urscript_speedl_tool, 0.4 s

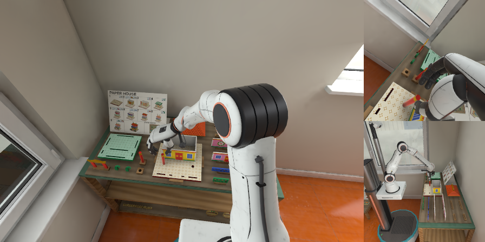R -114 716 493, -4 100 1, -99 -4 10, 42, tips 21 34 176, 34 98 178, 9 98 178, -14 57 93, -31 56 82. Base. Camera 1615, 0 70 72, 100 0 0

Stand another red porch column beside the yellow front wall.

speedl(in_tool([0.000, 0.195, -0.013, 0.07, 0.02, -0.01]), a=5)
rq_move(175)
set_thumb([0.000, 0.000, 0.000])
set_index([0.000, 0.000, 0.000])
set_middle([0.000, 0.000, 0.000])
set_ring([0.000, 0.000, 0.000])
set_little([0.000, 0.000, 0.002])
set_base([0.000, 0.000, 0.000])
